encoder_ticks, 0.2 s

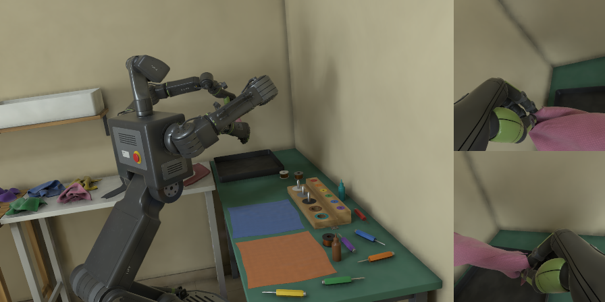R joints 115 21 -119 125 -145 75 -6, 498 4 219, 47 58 -66, 81 -58 6, 0, tips 15 45 123, 22 52 126, 3 45 125, -13 47 122, -28 49 109. L joints 110 37 -97 86 -107 67 -129, 622 172 290, 10 0 -99, -99 4 -10, 0, tips 17 -50 121, 24 -58 126, 3 -53 125, -13 -49 122, -27 -50 109. Torso joints 351. Base. Camera -694 -1220 663, 64 71 -29, 71 -69 -12
3356,2289,694,3471,396,2900,1975,0,15,45,123,22,52,126,3,45,125,-13,47,122,-28,49,109,3304,2471,940,3025,835,2814,579,0,17,-50,121,24,-58,126,3,-53,125,-13,-49,122,-27,-50,109,351,0,0,2048

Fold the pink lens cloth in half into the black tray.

3387,2303,708,3469,450,2853,1916,1,21,82,100,18,26,113,6,35,119,-12,48,122,-28,49,109,3285,2497,941,3033,840,2781,534,0,20,-78,103,19,-33,115,4,-42,120,-13,-48,122,-27,-51,109,351,0,0,2048
